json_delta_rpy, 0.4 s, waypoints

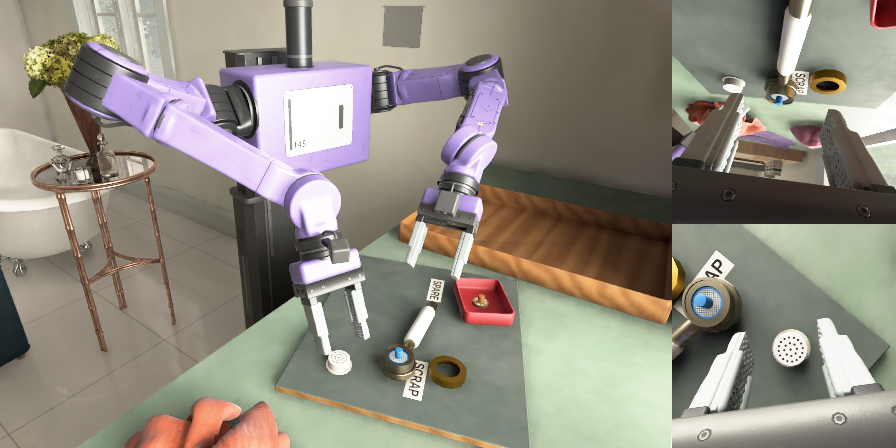R 570 -296 69, 47 -7 -88, -14 -99 0, 55. L 576 -107 125, 24 -62 -74, 93 37 0, 65. Base. Camera 957 -625 497, -70 57 -43, 63 78 1

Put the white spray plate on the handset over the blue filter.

{"right": {"position": {"x": -1.9, "y": -1.3, "z": -9.2}, "rotation": {"roll": -0.1, "pitch": 0.1, "yaw": 1.7}}, "left": {"position": {"x": 7.9, "y": -19.3, "z": -32.4}, "rotation": {"roll": -0.3, "pitch": -0.3, "yaw": 0.2}}}
